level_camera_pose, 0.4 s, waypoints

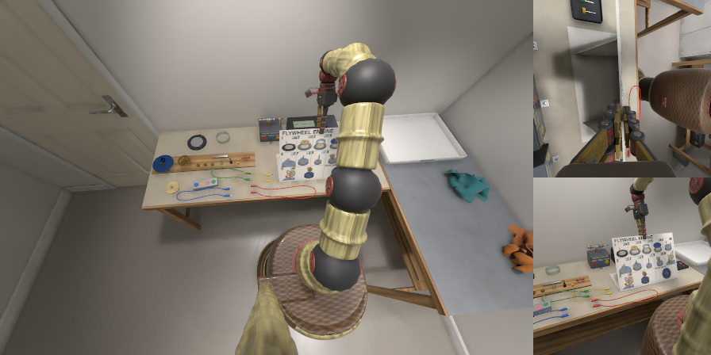R 267 668 600, 4 87 -49, 6 -49 -87, 2. Base. Camera 926, 0 89 45, 100 0 0
R567667400504587451506451413002 B500500500

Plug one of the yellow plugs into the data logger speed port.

R567667400504587451506451413022
